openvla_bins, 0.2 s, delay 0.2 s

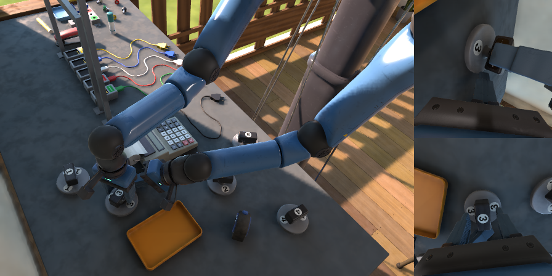R -236 149 827, -9 62 78, -92 -34 16, 54. L -221 128 879, -89 23 39, -45 -60 -66, 0. Base. Camera 1678, 9 -62 -78

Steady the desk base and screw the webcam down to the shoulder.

128 127 127 137 71 57 146 128 128 128 128 128 128 3 128 128 128
